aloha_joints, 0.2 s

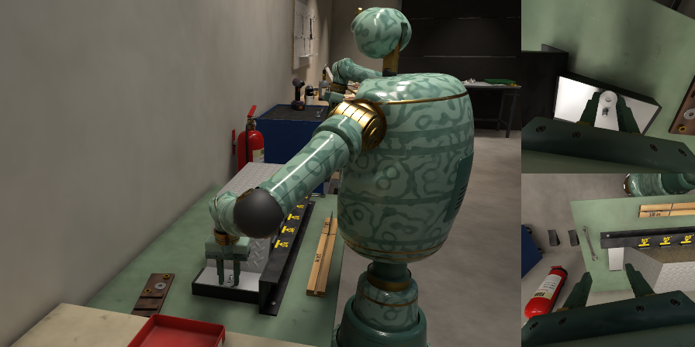R joints 79 84 -57 117 133 -112 41, 402 -393 361, 21 13 -97, -50 87 1, 60. L joints 24 70 -51 117 83 -86 4, 324 356 57, 0 -1 -100, 90 43 0, 30. Torso joints 379. Base. Camera -286 1103 667, 53 -79 -31, -83 -56 0
[0.411, 1.223, -0.883, 2.038, 1.455, -1.506, 0.065, 0.27, 1.386, 1.463, -0.994, 2.046, 2.314, -1.955, 0.709, 0.55, 0.379, 0.000, 0.000, 0.000]

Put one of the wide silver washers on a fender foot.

[0.430, 1.240, -0.877, 2.068, 1.488, -1.535, 0.088, 0.00, 1.386, 1.463, -0.994, 2.046, 2.314, -1.955, 0.708, 0.55, 0.379, 0.000, 0.000, 0.000]
